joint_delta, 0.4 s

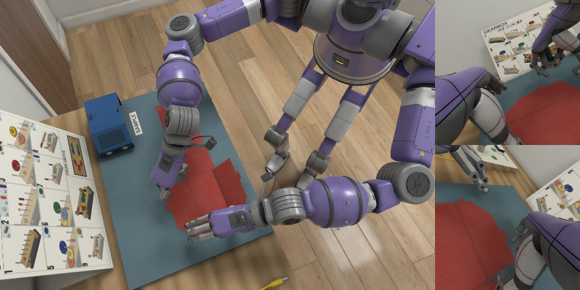R joints 107 40 -75 87 -125 69 -136, 643 -173 840, -8 0 -100, 100 6 -8, 34, tips 15 13 109, 15 80 110, 6 43 74, -10 40 66. L joints 93 25 -65 78 59 -32 17, 672 -33 847, 21 -43 -88, -77 48 -42, 96, tips 15 8 123, 21 -106 124, 4 -106 125, -13 -107 122. Torso joints 332. Base. Camera 825 125 1671, -37 -30 -88, -60 80 -2

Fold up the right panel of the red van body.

R480484493440497459468500t500500500i500500500m500500500r500500500 L483496498489493531489500t497498500 B500500500
